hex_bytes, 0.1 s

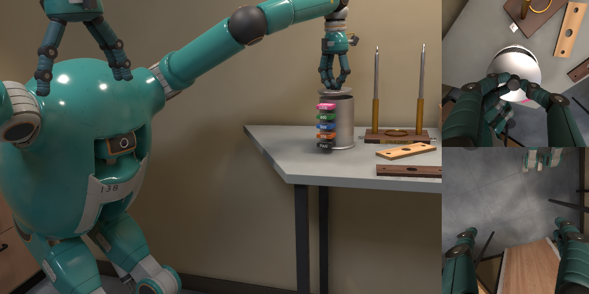R -217 67 663, 0 100 0, 59 0 81, 126, tips 0 -75 146, 12 74 147, -12 74 147. L 317 195 1223, 0 100 1, 40 1 -91, 13, tips 0 15 144, 12 -16 146, -12 -15 146. Base. Camera 382, -2 28 96, 100 8 0

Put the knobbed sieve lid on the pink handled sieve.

800800800800800800000800800800800800800800800800830802820800800800FFF800800800800800800800800800800800800
